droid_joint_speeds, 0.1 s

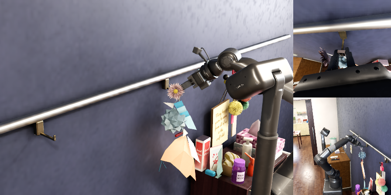R joints -57 -44 -30 107 -23 58 0, 414 -16 459, 73 33 -60, 42 -91 0, 22. Camera -598 1017 908, 72 -62 -32, -65 -76 1

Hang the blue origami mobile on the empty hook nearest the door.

[0.14, -0.14, 0.18, 0.10, 0.02, 0.10, 0.04, 0.82]
